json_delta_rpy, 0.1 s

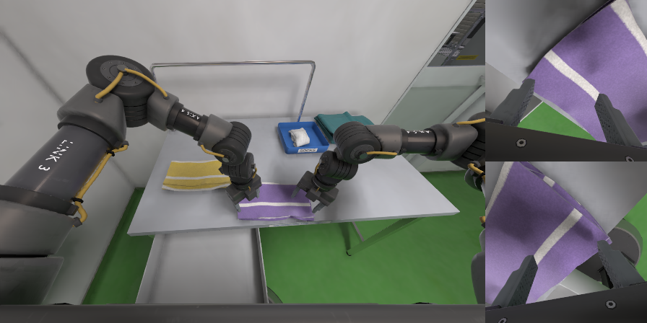R 424 -228 867, 1 14 -99, -64 -76 -12, 76. L 428 -19 866, 0 -14 -99, 59 -80 12, 76. Base. Head 0 47. Camera 130 0 1403, 68 0 -73, 0 -100 0

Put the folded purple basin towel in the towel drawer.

{"right": {"position": {"x": -1.5, "y": 0.4, "z": -0.4}, "rotation": {"roll": -1.2, "pitch": -1.2, "yaw": 3.6}, "grip": 0.64}, "left": {"position": {"x": -1.9, "y": -1.0, "z": -1.2}, "rotation": {"roll": 1.6, "pitch": -1.3, "yaw": -3.4}, "grip": 0.65}}
